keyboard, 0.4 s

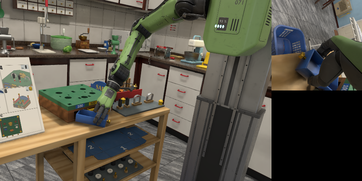R -117 395 866, -39 91 9, -7 7 -99, 52, tips 15 14 125, 24 81 125, 6 81 125, -10 40 59. Base. Camera 1225, 3 28 96, 99 -12 0

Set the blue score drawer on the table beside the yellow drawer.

> d13 s1 q2 x15 ring 0 1 -2
